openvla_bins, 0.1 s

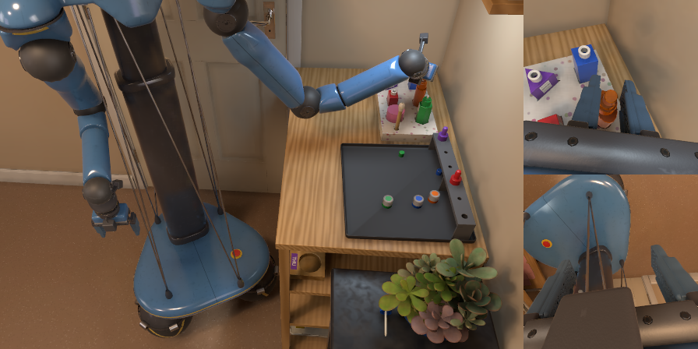R -439 175 1375, 1 59 81, -100 5 -3, 94. L 535 -332 1452, 49 -7 87, 82 39 -42, 26. Base. Camera 1821, -5 -69 -72

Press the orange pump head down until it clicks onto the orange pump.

128 128 128 128 128 128 255 128 127 127 107 118 139 71 128 128 128
